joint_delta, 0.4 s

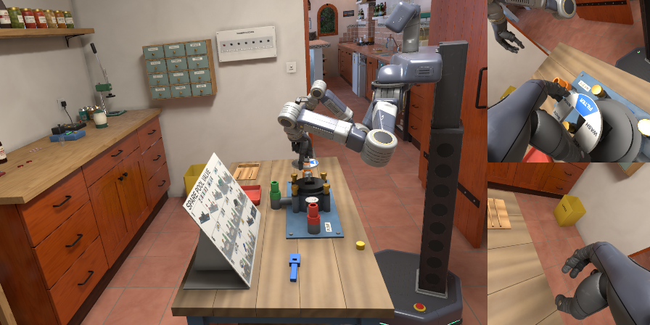R joints -30 42 1 95 -35 -112 39, 515 -70 170, 0 0 -100, 86 -51 0, 35, tips 15 22 124, 24 72 126, 6 72 125, -9 40 66, -22 39 60. L joints 86 73 -71 89 109 -104 -80, 358 380 174, 1 1 -100, -4 100 1, 93, tips 15 7 124, 24 -101 125, 6 -101 126, -10 -42 56, -22 -41 51. Torso joints 567. Base. Camera -44 1603 659, 45 -83 -34, -89 -44 -10

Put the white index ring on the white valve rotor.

R500500500500500501500499t500500500i500500500m500500500r500500500l500500500 L541478417492480530413485t501479503i499511502m500507501r500499499l500500500 B500500500
